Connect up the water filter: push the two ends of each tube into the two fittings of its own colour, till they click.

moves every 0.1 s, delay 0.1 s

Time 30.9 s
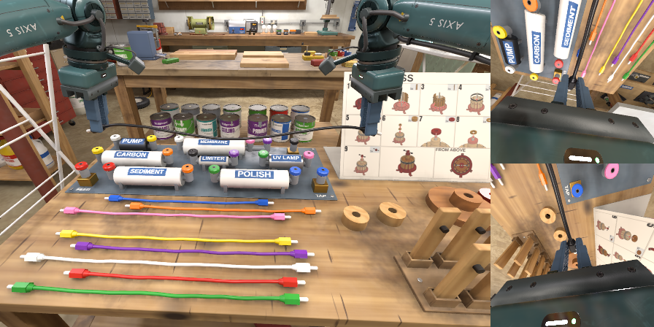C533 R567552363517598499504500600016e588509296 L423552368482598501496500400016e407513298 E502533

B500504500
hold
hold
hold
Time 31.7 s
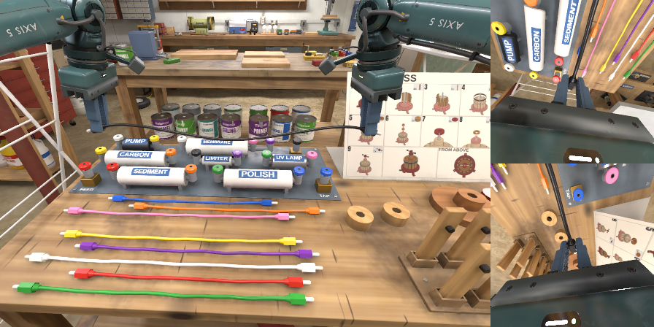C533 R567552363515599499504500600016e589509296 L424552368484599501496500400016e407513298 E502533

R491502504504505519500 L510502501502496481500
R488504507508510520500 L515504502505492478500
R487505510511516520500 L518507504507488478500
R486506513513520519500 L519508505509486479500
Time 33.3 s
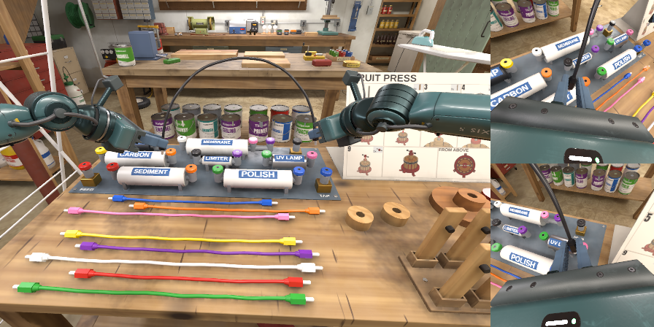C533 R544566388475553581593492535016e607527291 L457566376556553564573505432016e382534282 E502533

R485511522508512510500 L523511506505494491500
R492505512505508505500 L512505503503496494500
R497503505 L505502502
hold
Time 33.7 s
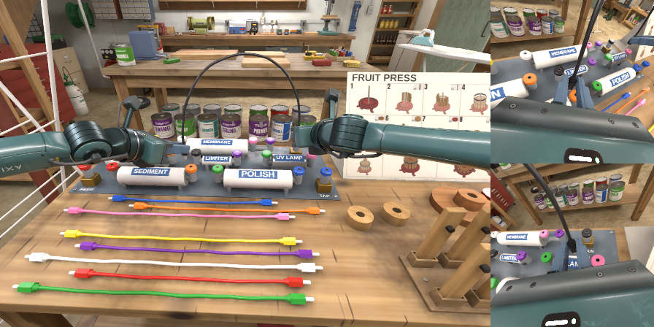C533 R538570396481543589598500521016e602535296 L466570378556542571578500438016e383537285 E502533

hold
hold
hold
R502500505 L500500504
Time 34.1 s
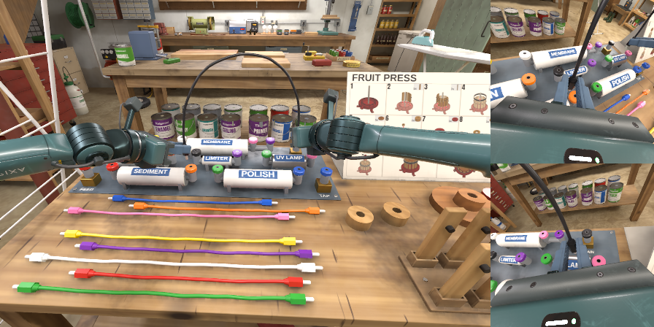C533 R538570396482542589598500520016e602535296 L466570379556542571578500438016e384537285 E502533

R504500511 L502500510
R506501522 L505500521e514492515
R509502530 L506500530499500500500e520492521
R509503533 L506502532e522496522
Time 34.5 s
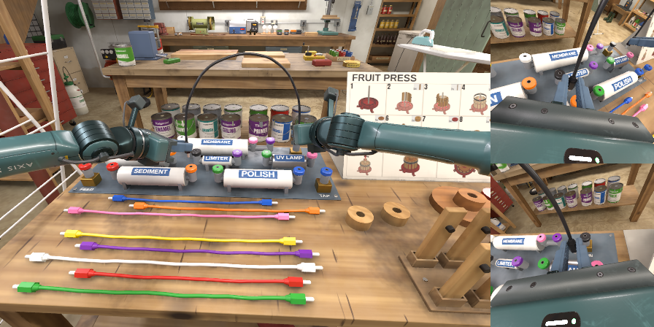C533 R540570403482543589598500520016e598535299 L467570385556542571578500438016e389534290 E502533

R509504531501500500500 L506504530e521502520
R507505523 L504505522
R505504515 L503504514
R502502506 L501502506
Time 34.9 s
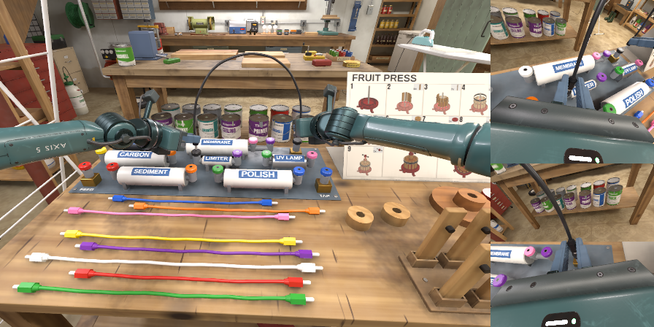C533 R543572414482542589598499521016e592536302 L470572396556543571579499438016e395536296 E502533

R500501502
hold
hold
hold
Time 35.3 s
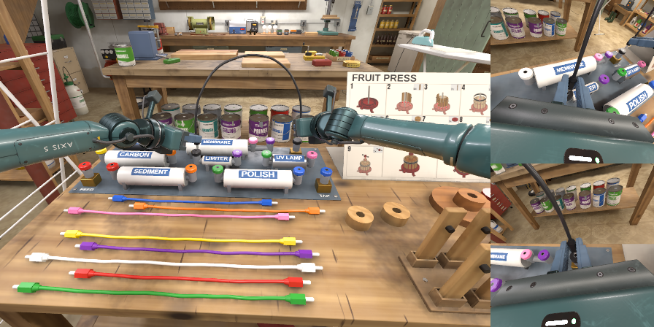C533 R544573415482542589598499520016e591536303 L470572397556543571579499438016e396537297 E502533

hold
hold
hold
hold
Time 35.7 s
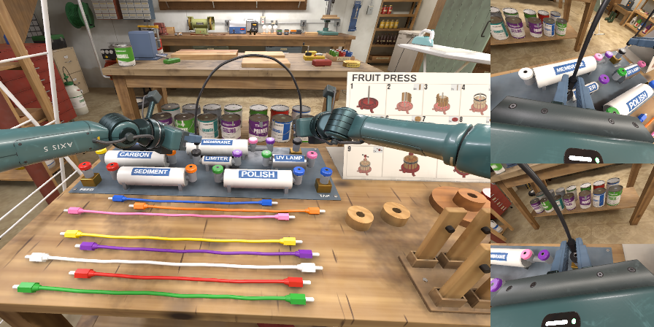C533 R544573415482542589598499521016e591536303 L470572397556543571579499438016e396537297 E502533

hold
hold
hold
hold
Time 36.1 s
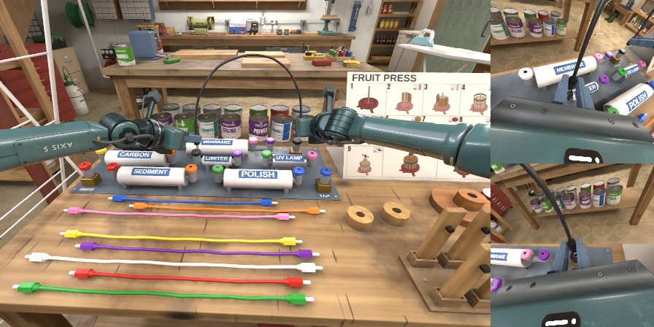C533 R544573415482542589598499521016e591536303 L470572397556543571579499438016e396537297 E502533

R500502499 L498503499
R500505498 L497506498500500501500
R500507499 L498508499
R500508501 L500507500
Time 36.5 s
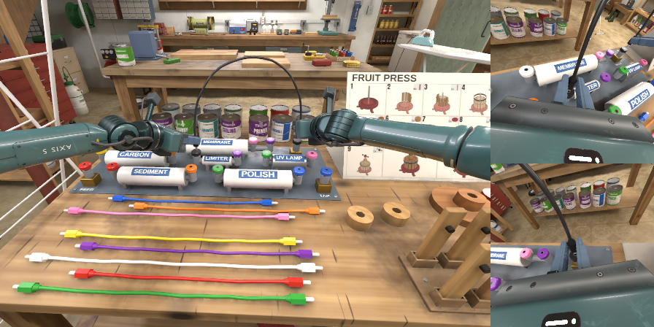C533 R544574414482542589598499520016e592537303 L469573396556543571579500438016e395537297 E502533

R500508502499500500500 L501509501
R500508502 L501512501498500501500
hold
hold
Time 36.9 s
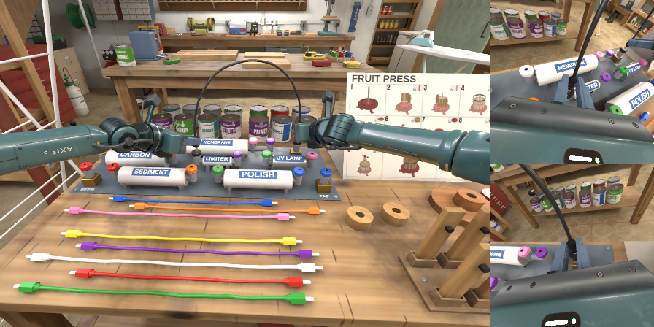C533 R544576415481542589598500521016e591539303 L469574397556542571579500438016e395538297 E502533

hold
L500514500497500502500
L500516499496500502500
L501512500
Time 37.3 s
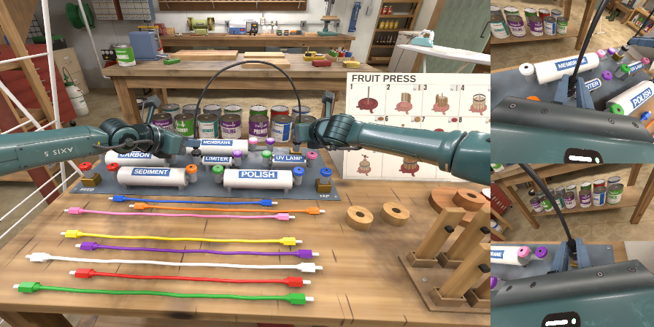C533 R543576415481542589598500521016e591539303 L469575397555544571579500438016e395538297 E502533

hold
L500509499
hold
hold
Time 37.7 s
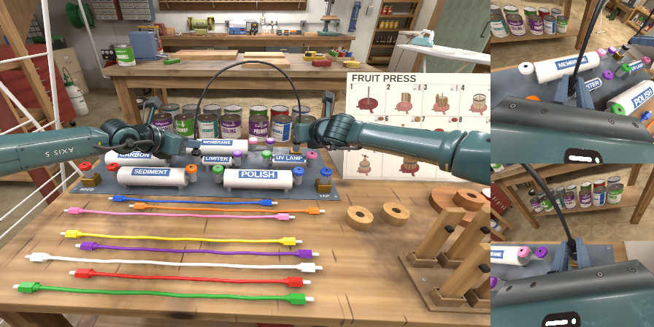C533 R543576415481542589598500521016e591539303 L469575397555544571579500438016e395538297 E502533

hold
R501506500 L500506499
R501508500 L500503500499501501500
R501509500498501500500e498500501
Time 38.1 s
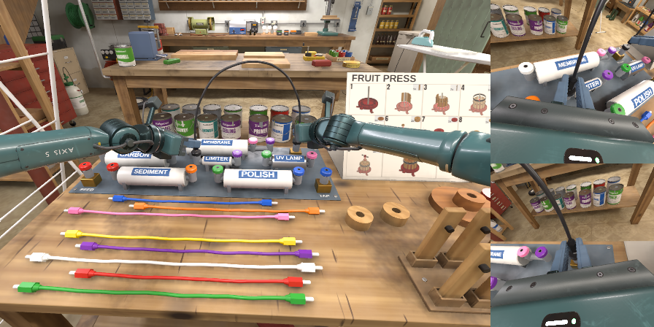C533 R543576415481542589598500521016e591539303 L469575397556544570579500438016e395538297 E502533

Re498497500 L500503500499500500500
hold
hold
hold
R501510500 L500506500
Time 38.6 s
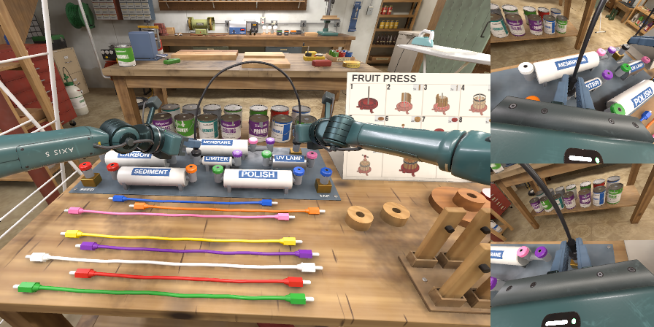C533 R544577415482542589598500520016e591538303 L469575397556544570579500438016e395538297 E502533

R501514500498500499500 L499510500498500501500
R502521500496500499500 L499517499496500502500
R503527500494500499500 L498526499495500503500
R503533500493501498500 L498532499494500504500
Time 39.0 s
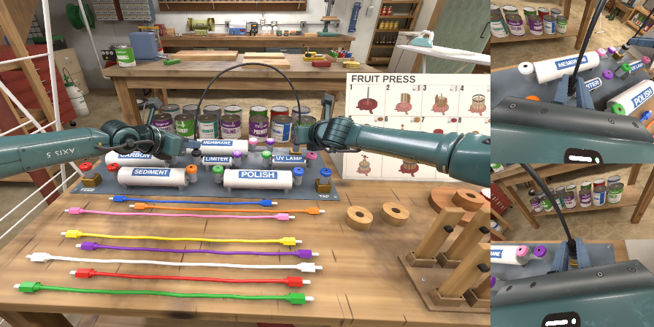C533 R544578416481542588598501521016e590540304 L469576397556544571579500438016e396539298 E502533

R503537500 L498536499492500504500
R503537500493501498500 L498536499
R503532500 L498529499493500504500
R502517500496501499500 L499516500496500502500
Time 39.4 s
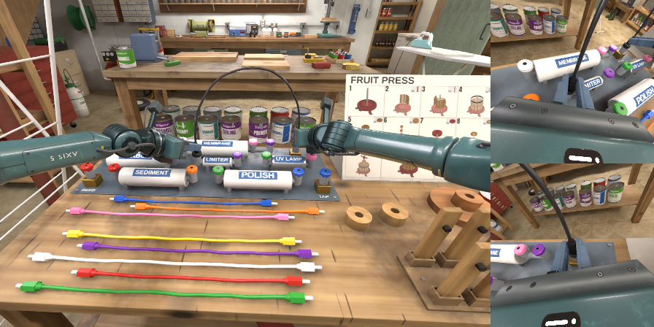C532 R544580417481542589598500521016e590541305 L469578398556544571579500438016e396540299 E502533

R501504499499501499500 L500503500499500501500
R501501499 L501500500500500500500
R501501500499500499500e500494499
hold
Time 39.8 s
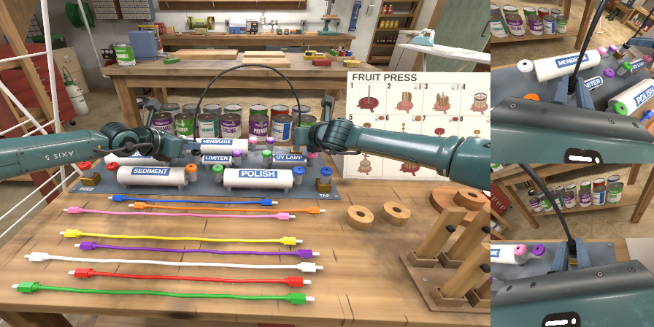C533 R544579415482542589598500520016e591540303 L469577396556543571579500438016e395539297 E502533

hold
R501500499500500500500 L501499501e501495500
R500499499501500500500 L501498501501500500500
R500498499
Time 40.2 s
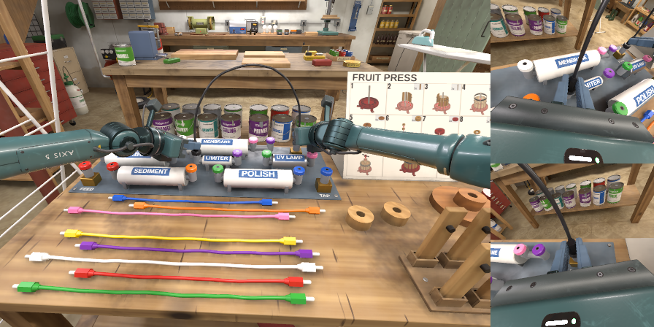C533 R544579415482542589598500520016e591540303 L469577396556544571579500438016e395538297 E502533

hold
R501499499 L501499501
R501500499
L501500501
hold
R501500500499500500500
hold
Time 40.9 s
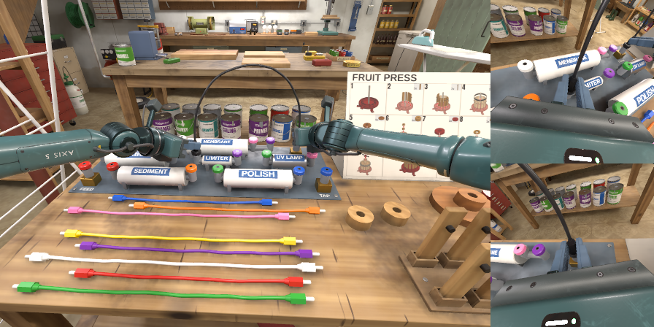C533 R544579415481542589598500521016e591540303 L469577396556543571579500438016e395538297 E502533

hold
R501500499500500500510 L501503500499500500500
R501500499500500500508 L500507500497500501500
L500515499495500502500
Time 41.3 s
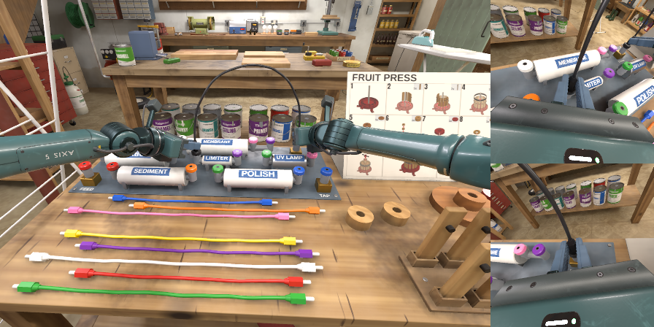C533 R544579415481542589598500521016e591540303 L469577396556544571579500438016e396538297 E502533

L499523498494500503500
L499530498493500504500
L498535497
L499536497492500504500
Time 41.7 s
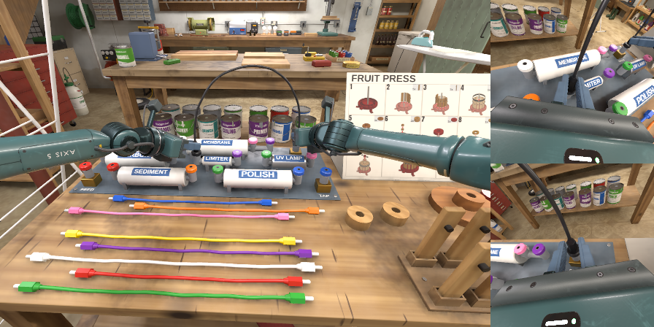C533 R544578415481542589598500521024e591540304 L469577397555544571579500438016e396539298 E502533

L499533498492500504500
L500518499495500502500
R499503503 L501505500499500500500
L501502500
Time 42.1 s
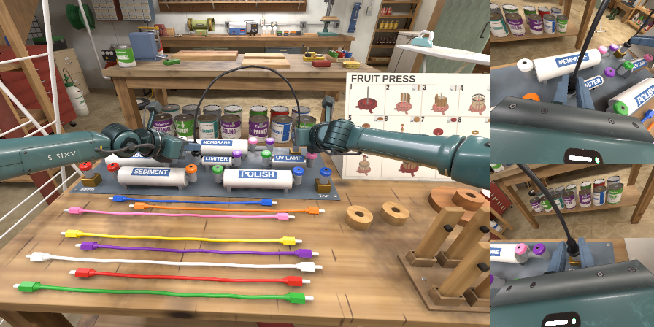C533 R544579415481542589598500521024e591540303 L469578397556544571579500438016e395539297 E502533

hold
hold
hold
L501500501500500500500
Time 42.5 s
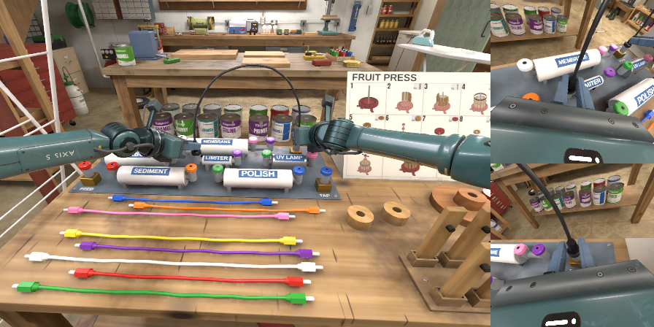C533 R544579415481542589598500521024e591540303 L469577396556544571579500438016e395538297 E502533

L501499501501500499500
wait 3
L501500501500500500500
hold
hold
R500501500500500500476
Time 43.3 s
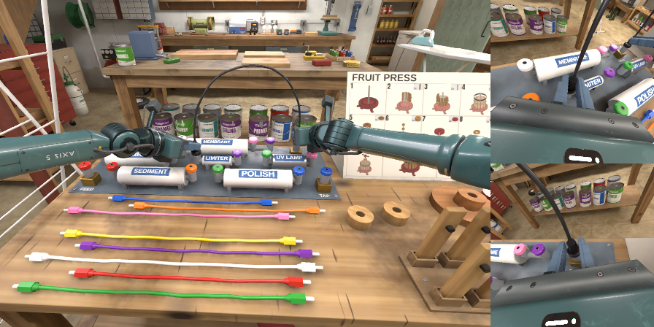C533 R544579415481542589598500521024e591540303 L469578396556544571579500438016e395538297 E502533

hold
R500500500
hold
R501502500
R501509500498501500500
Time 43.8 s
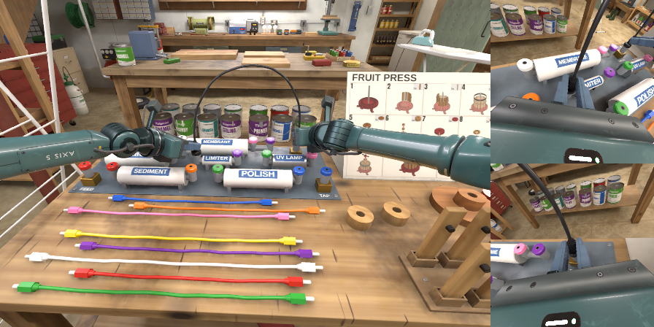C533 R544579415481542589598500521016e591540303 L469578396556544571579500438016e395538297 E502533

R502519500496501499500
R503528499494501499500
R503536499492501498500
R504538499
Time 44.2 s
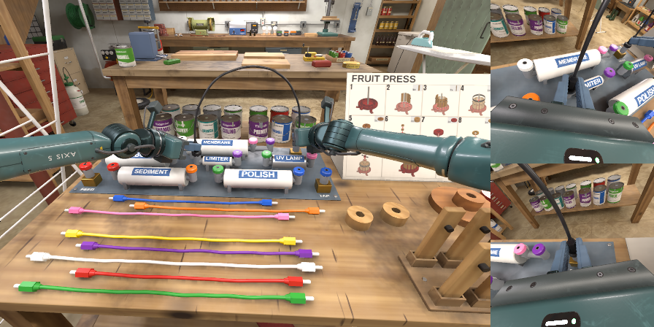C533 R544579416481543589598500521016e591541304 L469578397555543571579500438016e396539298 E502533

R503534499
R502516499497501499500e499498500
R501499500500500500500
R500495500501500500500
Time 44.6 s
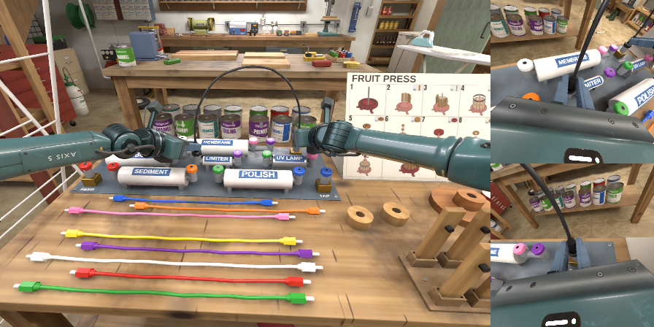C533 R544580415482542589598500520016e591540303 L469578396556544571579500438016e396538297 E502533

hold
R500496500
R500497500500500500500
R500498500
hold
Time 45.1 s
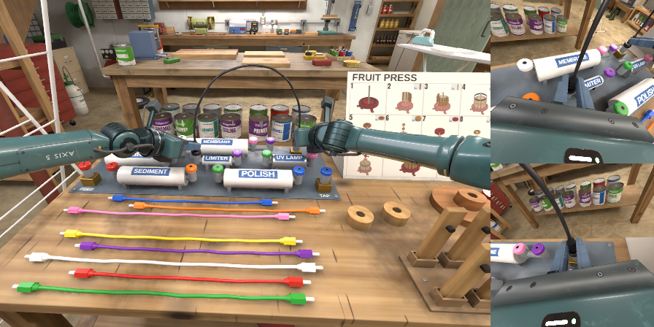C533 R543580415482543589598500520016e591540303 L469578396556544571579500438016e395538297 E502533

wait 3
R501496500
hold
hold
R501497500501500500510 L501500500501500500510
R501498499501500500508 L500500500501500500508
R501501497 L499499498
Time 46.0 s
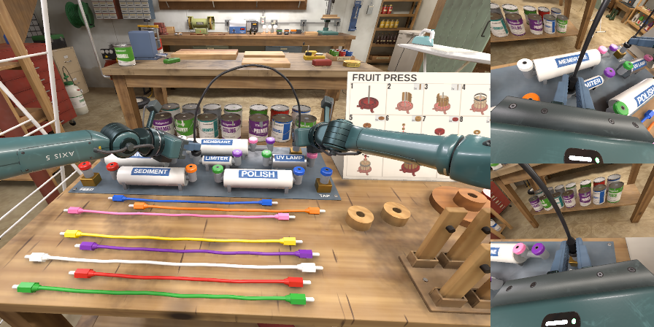C533 R544578415482542589598500520024e591539303 L469578396556544571579500438023e395538297 E502533

R500503493499500500500 L495498495499501500500
R501497484497498497500 L489494488498502503500
R503493474494495493500 L483491480496504508500
R503493467489490487500 L477490474494507514500
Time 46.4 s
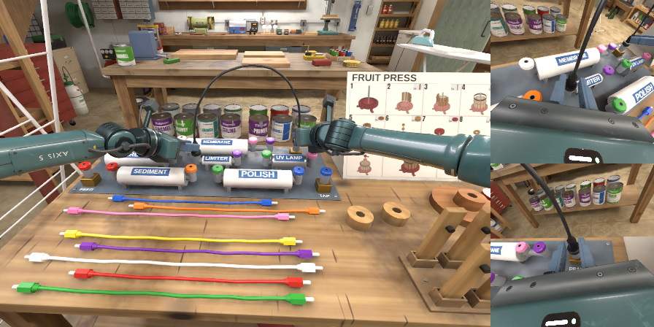C533 R544577410481545588597497522024e596535300 L466576392555547569577501437024e391537293 E502533

R502494463485487482500 L474492471491510520500
R501494462483485480500 L472494470490512523500
R500496461482484479500 L471493470489513524500
R498497461482484478500 L471495470488513524500
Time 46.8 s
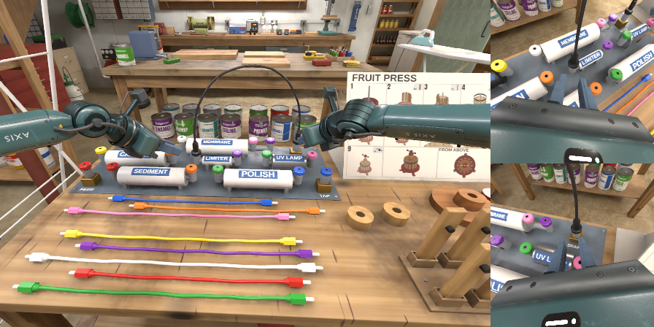C533 R545574395480566572589481542024e598521295 L454573381547569555565515426024e386531287 E502533

R496499461482484478500 L469497472488512525500
R491503462481483478500 L467503474489512525500e503483499
R487507464481483478500 L465507477489513525500
R483510466481484478500 L463510479489513525500
